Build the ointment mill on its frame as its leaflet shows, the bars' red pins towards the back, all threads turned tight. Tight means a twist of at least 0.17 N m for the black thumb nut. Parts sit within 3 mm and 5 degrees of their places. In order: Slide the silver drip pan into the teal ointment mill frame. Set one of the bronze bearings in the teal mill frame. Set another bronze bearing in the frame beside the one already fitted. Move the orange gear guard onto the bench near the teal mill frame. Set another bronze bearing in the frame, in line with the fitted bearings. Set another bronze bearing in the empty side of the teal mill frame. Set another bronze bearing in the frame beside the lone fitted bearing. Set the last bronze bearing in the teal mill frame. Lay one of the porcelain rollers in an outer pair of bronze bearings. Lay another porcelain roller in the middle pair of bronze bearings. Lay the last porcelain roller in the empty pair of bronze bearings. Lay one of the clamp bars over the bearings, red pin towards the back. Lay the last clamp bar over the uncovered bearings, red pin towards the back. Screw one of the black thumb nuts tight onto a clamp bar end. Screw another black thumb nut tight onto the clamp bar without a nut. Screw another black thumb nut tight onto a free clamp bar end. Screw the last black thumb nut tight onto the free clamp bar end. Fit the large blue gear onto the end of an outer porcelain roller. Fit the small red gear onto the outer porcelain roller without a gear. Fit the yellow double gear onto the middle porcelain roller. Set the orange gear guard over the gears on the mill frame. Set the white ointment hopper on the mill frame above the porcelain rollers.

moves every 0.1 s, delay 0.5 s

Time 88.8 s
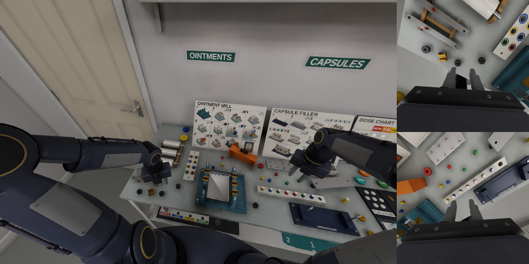C544 R605637321500600500576500435030e586540256 L453656322500600501595499531033e425540273

hold
hold
hold
hold
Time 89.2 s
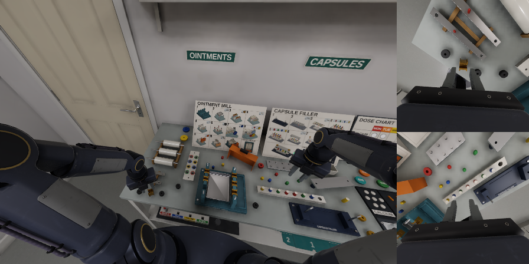C544 R605637321500600500576500435030e586540256 L442665320501600500592499540033e423543279

hold
L501504500
L502509501499501500500
L501513500
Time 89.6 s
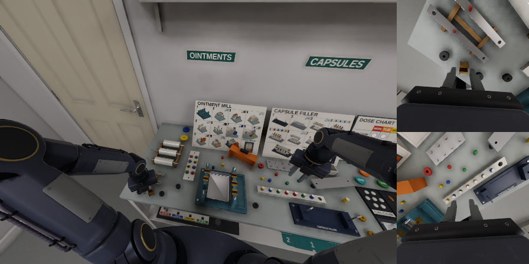C544 R605637321500600500576500435030e586540256 L442668320500600500592500540033e420545282

L500513499
L500510499
L500506499
hold
L500500499
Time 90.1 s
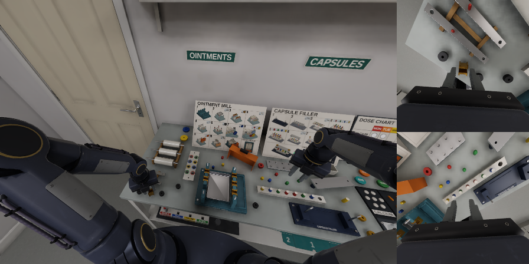C544 R605637321500600500576500435030e586540256 L442671321500600499592500539033e419547287

hold
L500500499501500500467
hold
L500499499500500500500
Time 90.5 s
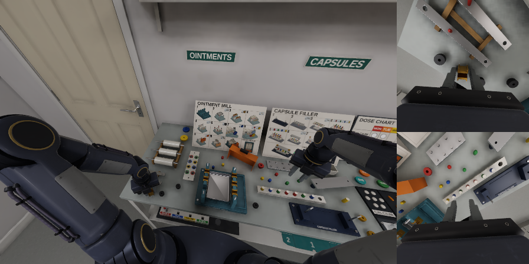C544 R605637321500600500576500435030e586540256 L442675321500600499592500539033e418549290

hold
hold
hold
hold
hold
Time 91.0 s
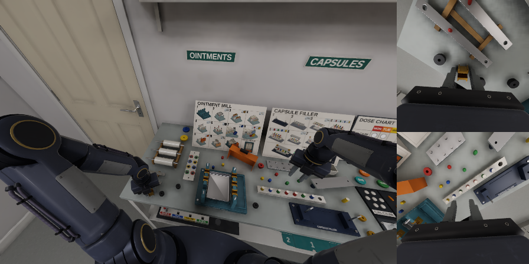C544 R605637321500600500576500435030e586540256 L442675320500600500592500539033e419548290

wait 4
L501492499
L501482499
L500467499
L503456499500501500500
L514456498500503500500
L526462498500506500500
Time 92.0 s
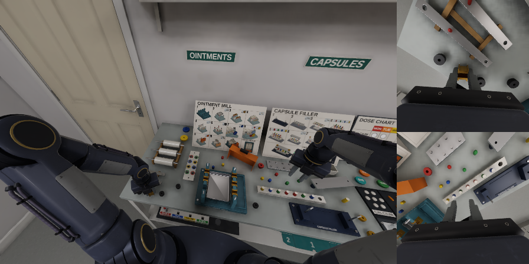C544 R605637321500600500576500435030e586540256 L443675320500600500592500539023e418549290

L539473499500510500500
L549482498500513500500
L555486498499514499500
L557486498499514499500
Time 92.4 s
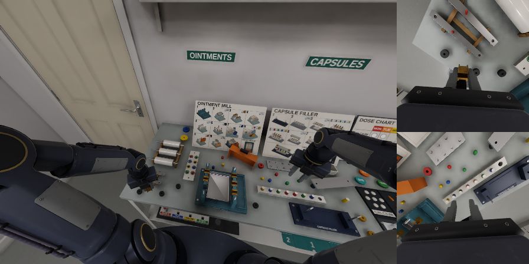C544 R605637321500600500576500435030e586540256 L445658321500600500593500537023e425540273

L557487497500514499500
L558487497501515499500e508509541
L557489497500514500500e514511546
L556492498500514500500
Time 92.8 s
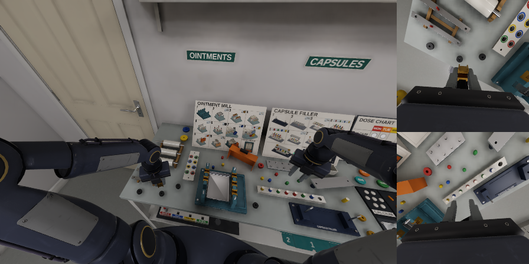C544 R605637321500600500576500435030e586540256 L462649320499600500597501523023e426539271

L552500498500513499500
L543509498500511499500
L525518498
L508521499500502499500
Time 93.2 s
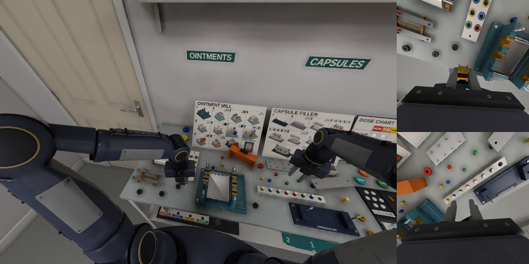C544 R605637321500600500576500435030e586540256 L491643319499600500600501498023e430544291

L499514499
hold
hold
hold
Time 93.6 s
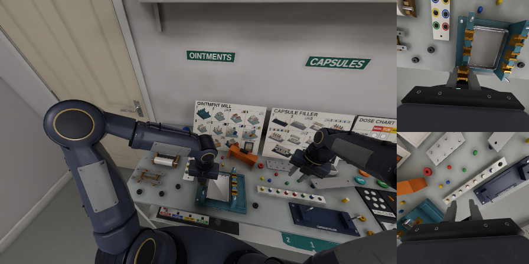C544 R605637321500600500576500435030e586540255 L509646318499600500599501483023e442549307

hold
L499501499
L498502499501500500500
L498504498
L498504498
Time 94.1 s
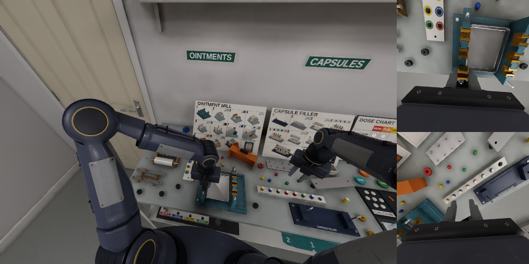C544 R605637321500600500576500435030e586540255 L509650319500600500598500482023e443550309

L499505499
L499505500
L499504499
L499504499
L500504499
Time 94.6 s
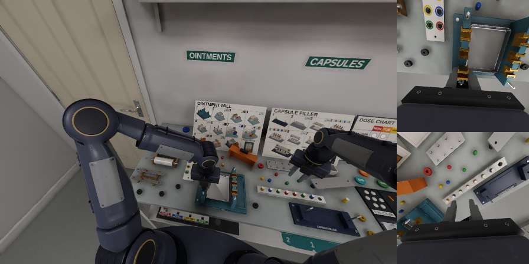C544 R605637321500600500576500435030e586540256 L509651318500600500598500482023e443550309

L500505499
L499505499e501505506
L499505499
L499505500
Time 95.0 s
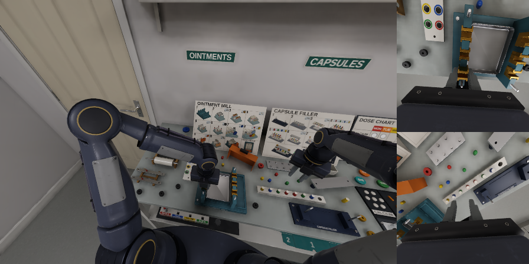C544 R605637321500600500576500435030e586540255 L509654318500600500598500482023e444551310

L499504499
L499504499
L500503499
L500502499
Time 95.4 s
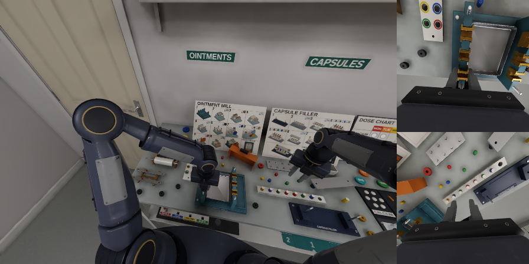C544 R605637321500600500576500435030e586540256 L509656318500600500598500482023e445552312

hold
L499501499
hold
hold
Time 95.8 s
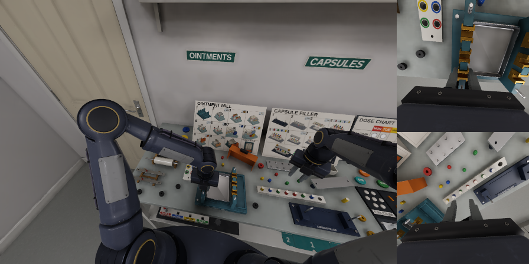C544 R605637321500600500576500435030e586540256 L509659318500600500598500482023e446553313

L499499499
hold
hold
hold
L500500499500500500510
L500500499500500500507
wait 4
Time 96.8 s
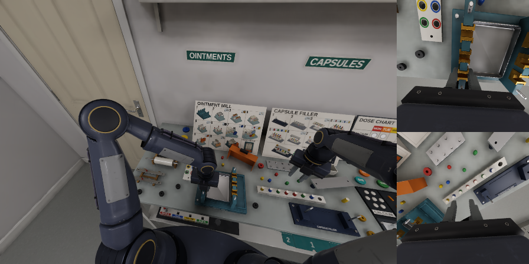C544 R605637321500600500576500435030e586540256 L509659318500600500598500482023e446554314

hold
hold
L499490499
L496481502500498500520
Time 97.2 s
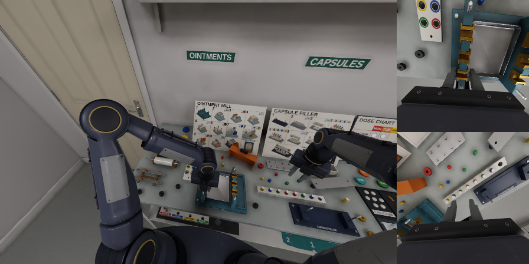C544 R605637321500600500576500435030e586540256 L509659318500600500598500482030e446554314

L485480514500489500500
L474484528500479500500
L464491539500472500500
L459498545500467500500
L457502547500465500500e482504498
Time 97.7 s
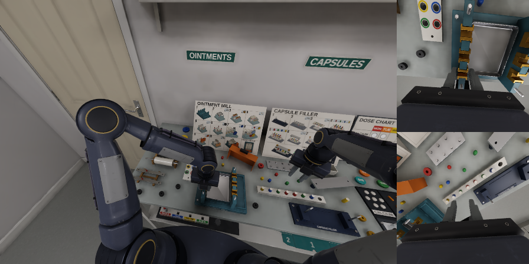C544 R605637321500600500576500435030e586540255 L509656318500600500598500483030e445553313

L457504547500466500500
L456505547500466500500
L457506547500466501500
L458506546501466501500
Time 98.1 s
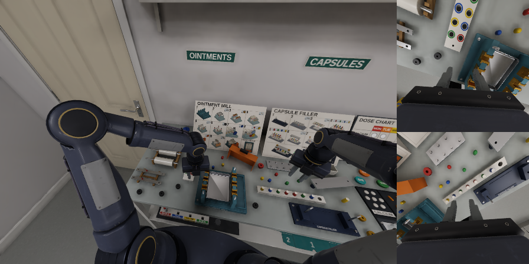C544 R605637321500600500576500435030e586540256 L497651332500600500599500516050e437550306

L458506547501465501500
L459506546501466500500
L462508543501469500500e495519519
L472515531501478500500e495520518
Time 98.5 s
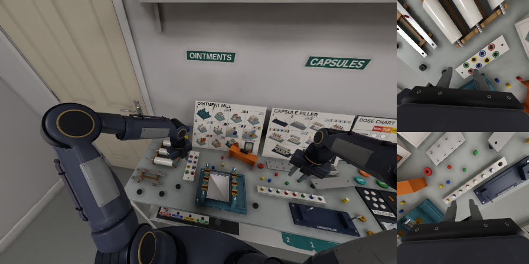C544 R605637321500600500576500435030e586540256 L476653356500600499573501569050e430553307

L485521515501489500500
L495515505501496500500
hold
L501500499500500501500
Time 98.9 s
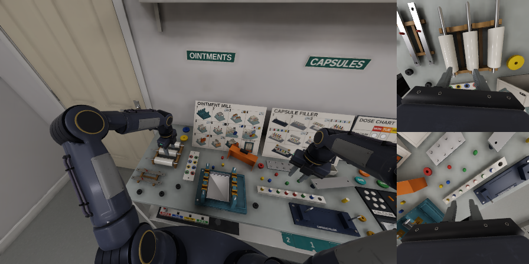C544 R605637321500600500576500435030e586540255 L459656374500600500535500594050e429557312

hold
hold
hold
L502504498500501499500
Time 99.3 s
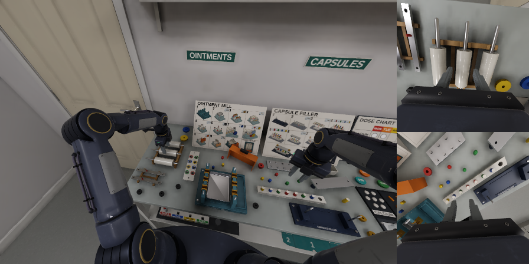C544 R605637321500600500576500435030e586540255 L453663380500600500519500598050e428564318

L503510498501502499500
L502516499
L501517499
L500514499
L500508499
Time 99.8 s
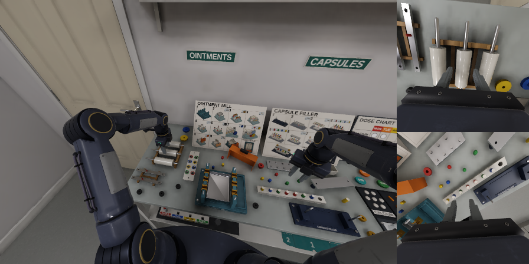C544 R605637321500600500576500435030e586540255 L454663381499600500519500598050e428564318

L500503499
hold
hold
L500499499500500500460
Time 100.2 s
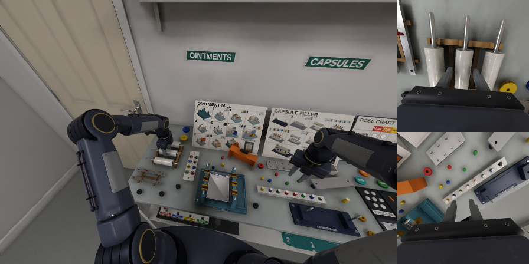C544 R605637321500600500576500435030e586540255 L455669380500600500520500598050e428566320

L500499499500500500460
L500499499500500500460
hold
L499499499500500500461
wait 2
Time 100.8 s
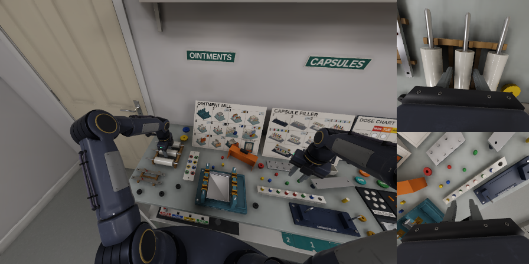C544 R605637321500600500576500435030e586540255 L455671380500600500520500598050e428567321

hold
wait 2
L500490499
L500479499
L503463498500504500500
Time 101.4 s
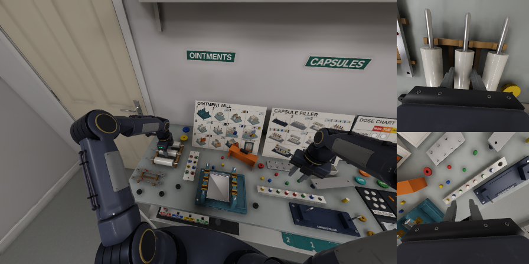C544 R605637321500600500576500435030e586540255 L455671380500600500520500598039e428567321

L508453495500509500500
L517456489500519500500e499484484
L525467484500529500500
L532478480500538500500
L538483477500545500500
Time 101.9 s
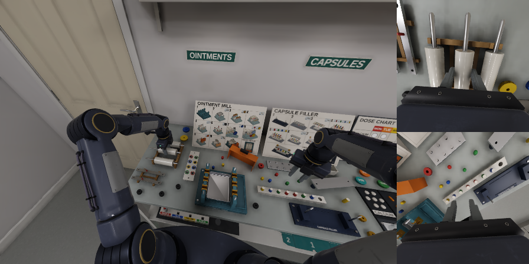C544 R605637321500600500576500435030e586540255 L455663380500600500523500597039e429564318

L540485475500546500500
L540486475500546500500e504499500
L540487475500548500500e504501503
L540488475500548500500e506502505
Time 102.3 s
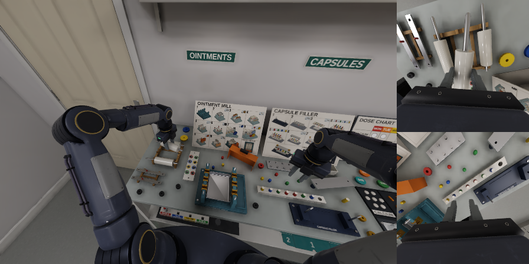C544 R605637321500600500576500435030e586540255 L465649374500600500561500579039e429557312

L539490476500546500500
L540492475500547500500
L539495476500546500500
L539496476500547499500
